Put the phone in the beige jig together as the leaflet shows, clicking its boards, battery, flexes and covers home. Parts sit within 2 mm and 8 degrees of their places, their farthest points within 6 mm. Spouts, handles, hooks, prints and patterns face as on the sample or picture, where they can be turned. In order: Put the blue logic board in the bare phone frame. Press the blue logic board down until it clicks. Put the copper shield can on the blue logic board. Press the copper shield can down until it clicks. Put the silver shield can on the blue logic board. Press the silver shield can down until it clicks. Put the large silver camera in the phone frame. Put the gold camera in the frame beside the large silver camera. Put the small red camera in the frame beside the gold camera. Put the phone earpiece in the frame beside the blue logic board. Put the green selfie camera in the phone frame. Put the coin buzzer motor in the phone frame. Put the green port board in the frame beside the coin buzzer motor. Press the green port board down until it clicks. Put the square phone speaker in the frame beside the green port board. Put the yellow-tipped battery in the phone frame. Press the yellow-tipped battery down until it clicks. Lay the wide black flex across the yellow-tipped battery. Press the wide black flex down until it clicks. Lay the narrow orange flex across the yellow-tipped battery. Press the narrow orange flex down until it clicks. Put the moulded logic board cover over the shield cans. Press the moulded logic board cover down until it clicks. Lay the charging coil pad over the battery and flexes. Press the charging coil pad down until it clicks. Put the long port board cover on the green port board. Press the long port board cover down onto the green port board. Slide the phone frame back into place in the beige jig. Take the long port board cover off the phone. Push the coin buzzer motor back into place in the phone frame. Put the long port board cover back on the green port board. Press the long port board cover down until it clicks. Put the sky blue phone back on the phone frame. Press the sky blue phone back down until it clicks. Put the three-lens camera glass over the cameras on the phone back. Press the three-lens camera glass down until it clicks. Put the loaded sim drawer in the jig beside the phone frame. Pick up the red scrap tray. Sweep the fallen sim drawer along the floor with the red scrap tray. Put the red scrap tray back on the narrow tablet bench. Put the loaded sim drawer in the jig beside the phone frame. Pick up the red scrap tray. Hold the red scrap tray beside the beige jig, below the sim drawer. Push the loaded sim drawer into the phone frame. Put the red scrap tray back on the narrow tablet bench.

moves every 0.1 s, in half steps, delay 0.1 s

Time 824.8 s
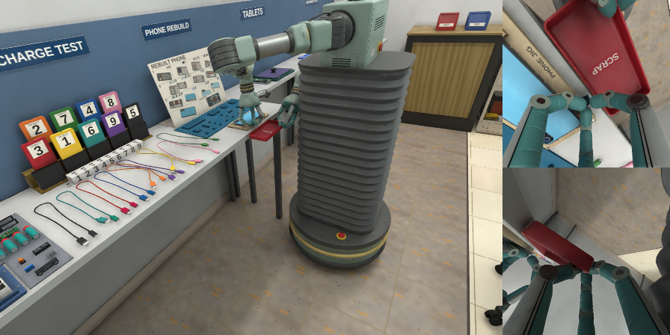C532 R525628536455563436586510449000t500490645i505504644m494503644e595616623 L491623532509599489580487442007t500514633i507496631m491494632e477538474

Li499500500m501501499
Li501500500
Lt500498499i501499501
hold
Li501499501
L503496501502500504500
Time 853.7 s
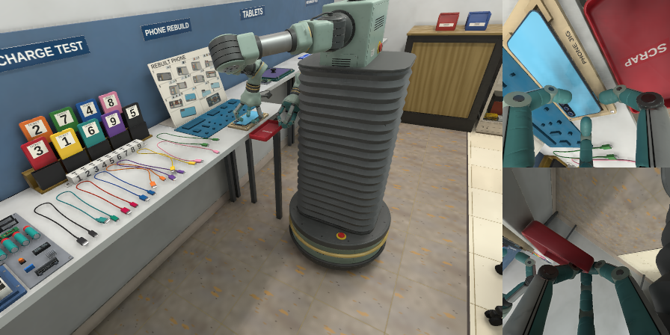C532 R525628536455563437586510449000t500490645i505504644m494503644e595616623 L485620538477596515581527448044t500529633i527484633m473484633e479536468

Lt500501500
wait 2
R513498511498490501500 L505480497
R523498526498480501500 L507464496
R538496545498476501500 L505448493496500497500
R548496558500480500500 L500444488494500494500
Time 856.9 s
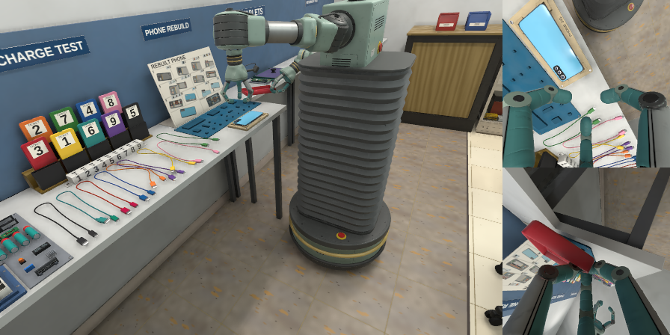C532 R518612617423558473539509408000t500490645i505504644m494503644e625592664 L479593526500600499584500446046t500531633i527484633m473484633e485520458

R478496544500532500500
R478496544500534500500
R478496544502534499500
R478496544502534499500
R478494547500532500500
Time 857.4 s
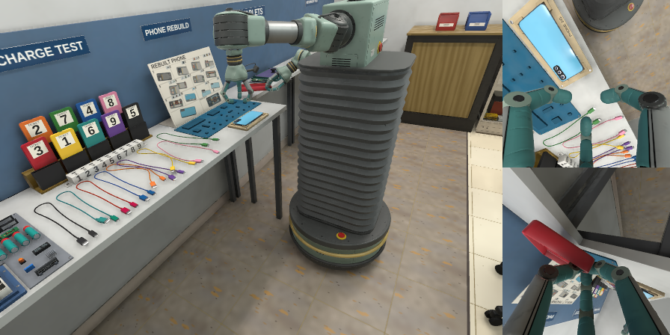C532 R513611627419558492516509402000t500490645i505504644m494503644e622597659 L479593526500600499584500446046t500531633i527484633m473484633e485520458

R477496549500532500500
R476496552500534500500
R475496555502534499500
R474498560502534499500e461518474
R470500566500534500500
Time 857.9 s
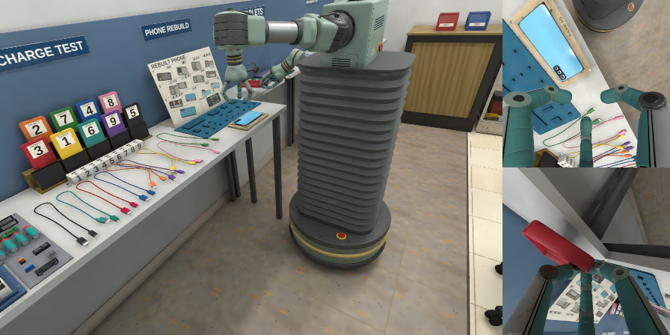C532 R506611641421559516487509401000t500490645i505504644m494503644e615601655 L479593526500600499584500446046t500531633i527484633m473484633e485520458

R471504575499536498500
R468508579499536498500
R468512579498534496500
R470518571498528496500
R475522559498522496500
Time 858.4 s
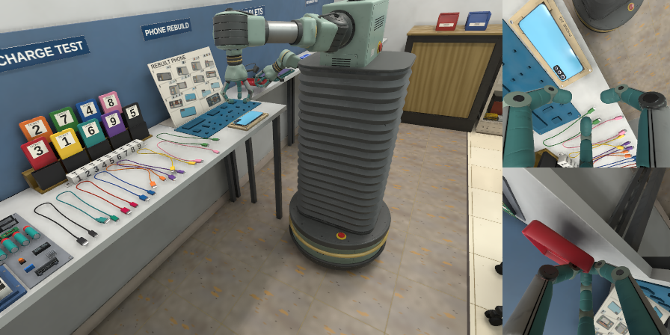C532 R498614659430561536460508409000t500490645i505504644m494503644e605603650 L479593526500600499584500446046t500531633i527484633m473484633e485520458

R480528543501514497500
R486528528501510497500
R493520513
hold
hold
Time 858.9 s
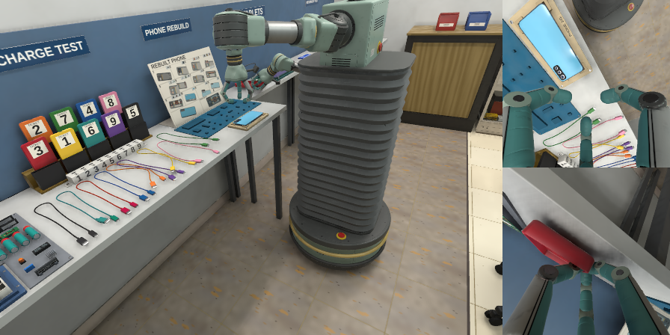C532 R494620668435563542452509413000t500490645i504504644m494503644e600603649 L479593526500600499584500446046t500531633i527484633m473484633e485520458

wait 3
R503498501
R503500501500502500500
R504502500
R506504499500504500500
R506506499500504500500
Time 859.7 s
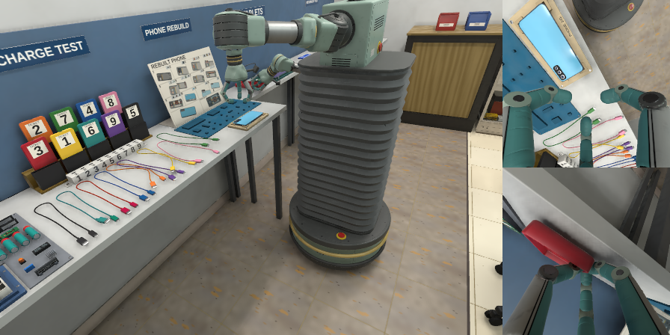C532 R494621668436563543451509413000t500490645i504504644m494503644e600603648 L479593526500600499584500446046t500531633i527484633m473484633e485520458

R504504500
R504502500501502502500
hold
hold
hold
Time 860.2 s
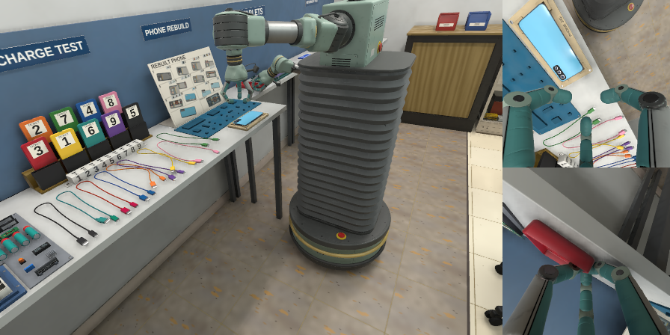C532 R495622667436563544449509414000t500490645i504504644m494503644e600604647 L479593526500600499584500446046t500531633i527484633m473484633e485520458

Rt500511494i488492492m513493492
Rt500501500i499500500m501500500
R503498501500500500500t500499500i501501500m499501500
Rt500498500i502501500m498501500
Rt500497499i504502499m498501499
R502498499t500492500i510505501m493504500
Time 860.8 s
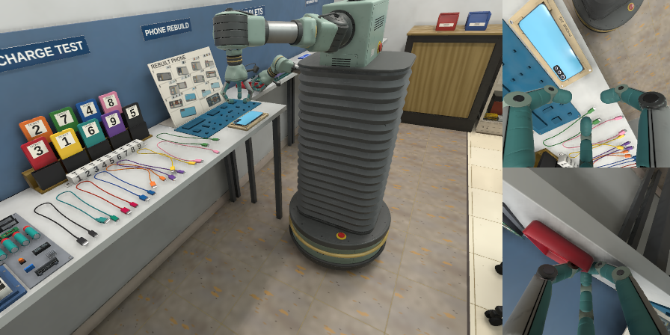C532 R495622668436563544449509414004t500488646i505505644m491505645e600604647 L479593526500600499584500446046t500531633i527484633m473484633e485520458

Rt500489500i516507502m491506501
Rt500492501i520508504
Ri521508504m494504501
Ri522508505
R504506498499500498500i522508506
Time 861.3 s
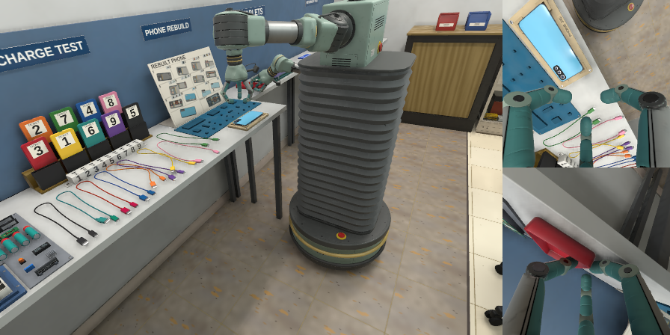C532 R495621668436563545449509415022t500477647i510508642m482510646e600604648 L479593526500600499584500446046t500531633i527484633m473484633e485520458

R503506496i523508506
R504502495i524508506
R506498494i524508506
R510486492i523508505
R513474491i521507504
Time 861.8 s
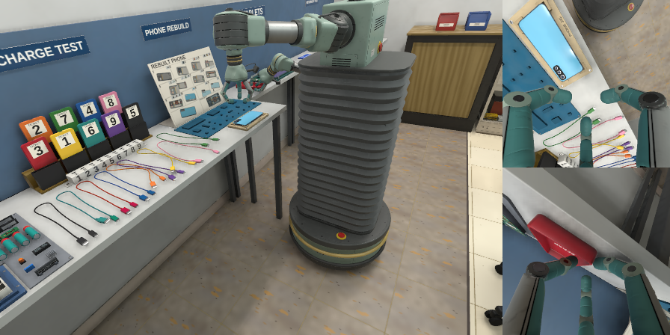C532 R495619668436563544449508415029t500477647i519511646m480511646e599603648 L479593526500600499584500446046t500531633i527484633m473484633e485520458

R523460483
R537450473i510503501
R552448462i494498499
R566458455i485495498
R568472454i484494497
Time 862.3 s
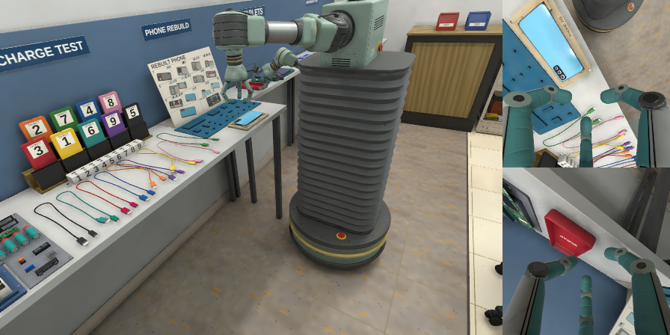C532 R500612664437563544449509414043t500477647i538518649m480511646e601605647 L479593526500600499584499446046t500531633i527484633m473484633e485520458

R562482459i489496498
R544490471
R524496485
hold
hold
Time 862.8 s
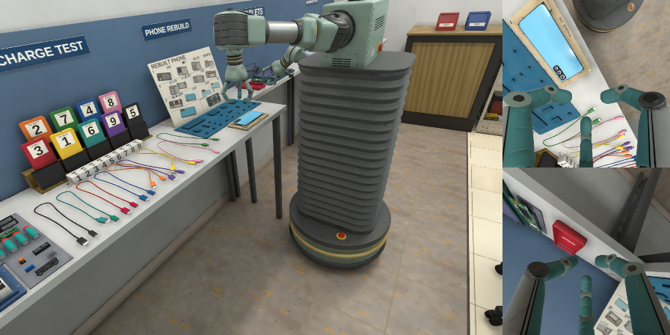C532 R513607655436563544449509414031t500477647i521512647m480511646e607609643 L479593526500600499584500446046t500531633i527484633m473484633e485520458

hold
hold
hold
hold
hold
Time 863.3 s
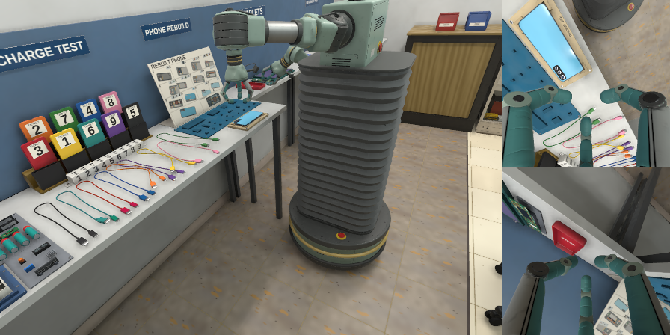C532 R513607654437563544449509415031t500477647i520512647m480511646e607609643 L479593526500600499584500446046t500531633i527484633m473484633e485520458

hold
hold
hold
hold
hold
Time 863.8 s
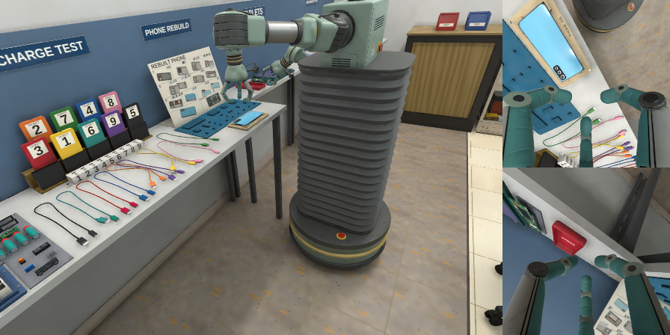C532 R513607654437563544449509415031t500477647i520512647m480511646e607609643 L479593526500600499584500446046t500531633i527484633m473484633e485520458

done
